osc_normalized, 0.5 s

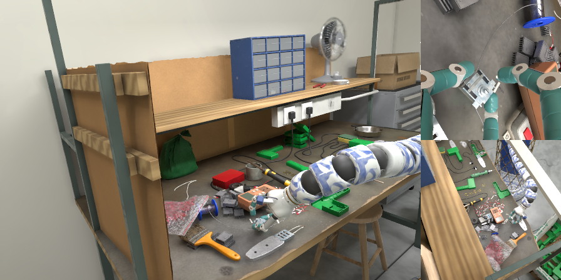R 832 244 50, 67 -34 -67, -12 -93 35, 35, tips 0 -30 147, 15 9 143, -24 14 146. Camera 796 1071 555, 19 -94 -27, -98 -17 -9

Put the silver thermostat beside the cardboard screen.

[0.000, -0.005, -0.029, -0.002, -0.002, -0.004, 0.72, 0.000, 0.000, 0.000, 0.000, 0.000, 0.000, -0.003, 0.006, 0.002]
